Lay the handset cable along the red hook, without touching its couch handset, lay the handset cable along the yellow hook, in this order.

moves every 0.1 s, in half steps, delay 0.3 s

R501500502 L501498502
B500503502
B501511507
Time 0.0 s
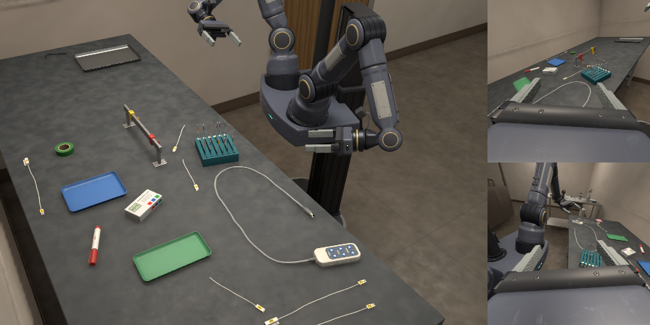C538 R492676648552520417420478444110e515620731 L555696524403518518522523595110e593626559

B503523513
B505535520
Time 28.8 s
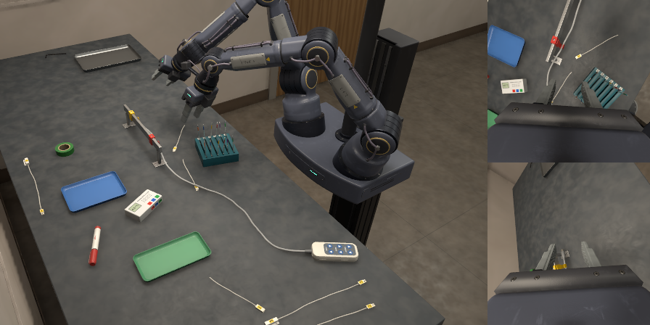C538 R429708631439570538579553530050e524616619 L463706563463593509562517577050e558630539

hold
hold
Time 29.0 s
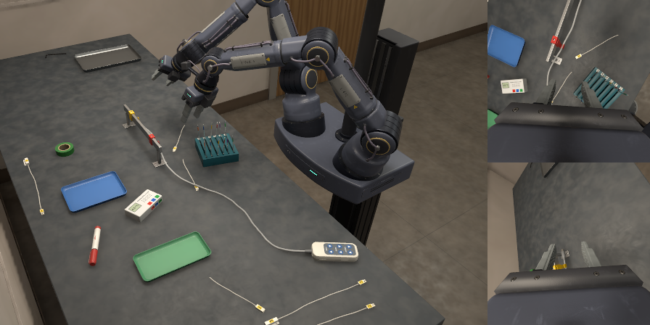C538 R429708631439570538579553530050e524616619 L463706563463593509562517577050e558630539

hold
hold
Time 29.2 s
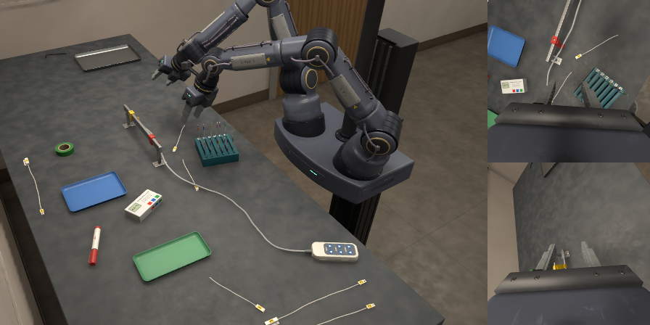C538 R429708631439570538579553530050e524616619 L464706563463593509562517577050e558630539

hold
hold
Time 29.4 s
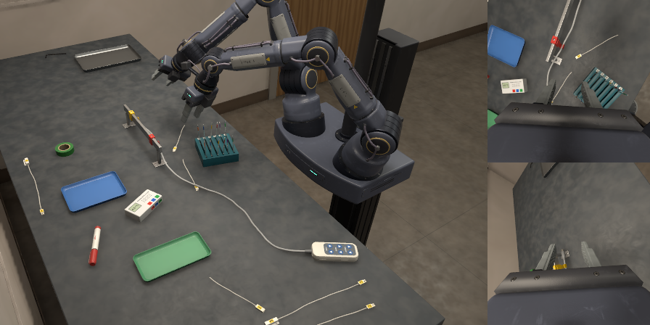C538 R429708631439570538579553530050e524616619 L464706563463593509562517577050e558630539

hold
hold
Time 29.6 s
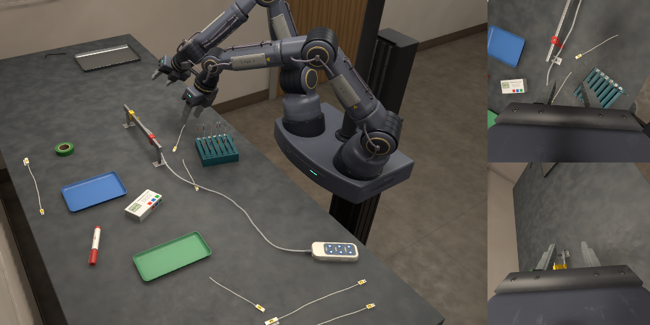C538 R429708631439570538579553530050e524616619 L463706563463593509562517577050e558630539

hold
hold
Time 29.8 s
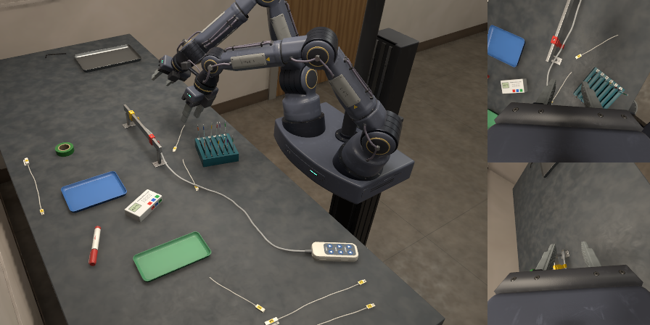C538 R429708631439570538579553530050e524616619 L463706563463593509562517577050e558630539

hold
hold
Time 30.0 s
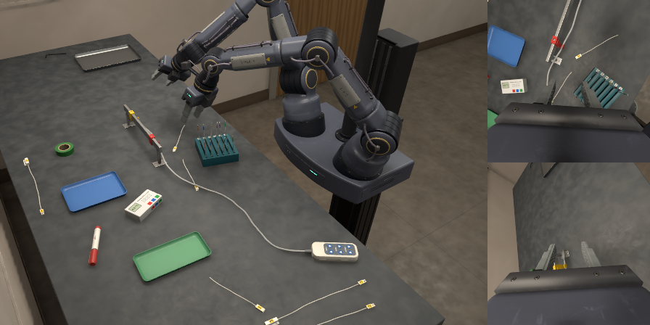C538 R429708631439570538579553530050e524616619 L463706563463593509562517577050e558630539

hold
hold
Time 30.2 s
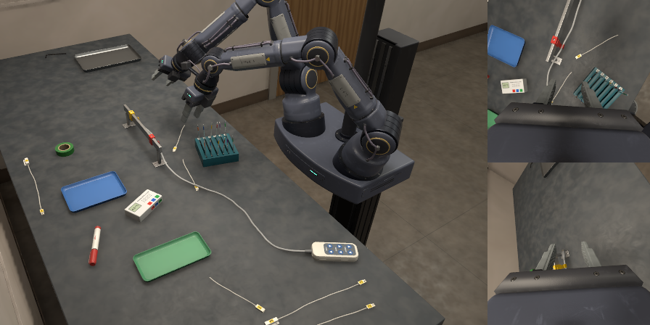C538 R429708631439570538579553530050e524616619 L463706563463593509562517577050e558630539

hold
hold
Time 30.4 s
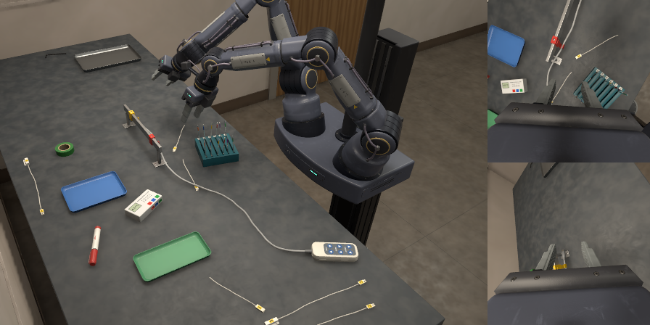C538 R429708631439570538579553530050e524616619 L463706563463593509562517577050e558630539

hold
hold
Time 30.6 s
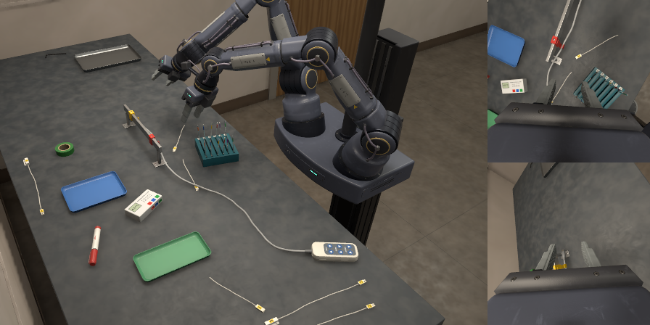C538 R429708631439570538579553530050e524616619 L463706563463593509562517577050e558630539

hold
hold
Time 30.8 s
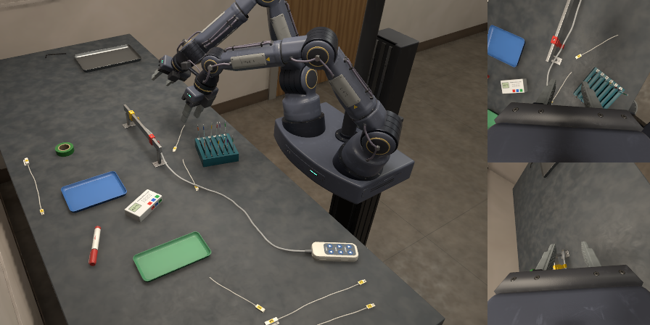C538 R429708631439570538579553530050e524616619 L463706563463593509562517577050e558630539

done
